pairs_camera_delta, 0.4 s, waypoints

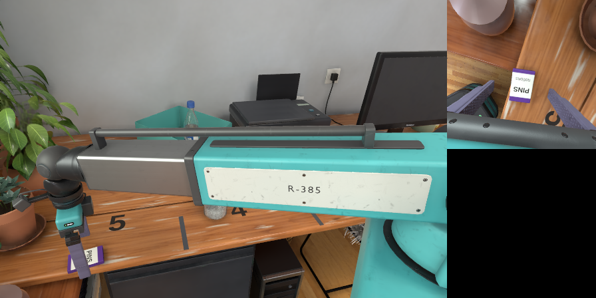R -359 264 711, -3 88 48, -40 -45 80, 128. Camera 622, 3 -87 -49

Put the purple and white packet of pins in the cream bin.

position x=+0 y=+15 z=+9
